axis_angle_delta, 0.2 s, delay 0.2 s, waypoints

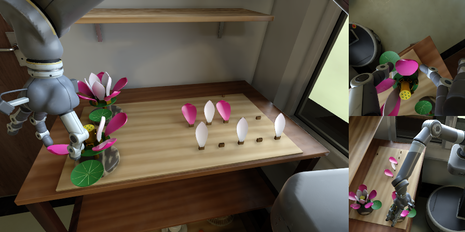R 367 578 158, -13 11 -99, 52 85 3, 68, tips 0 -47 176, 30 124 157, 0 44 178, -30 124 157. Camera -1 347 488, 81 -10 -57, -11 -99 2

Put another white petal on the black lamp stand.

position: 0.0 -0.1 1.8; gripper: 6.9; thumb: 0.0 0.0 0.0; index: 0.0 0.0 0.0; middle: 0.0 0.0 0.0; ring: 0.0 0.0 0.0
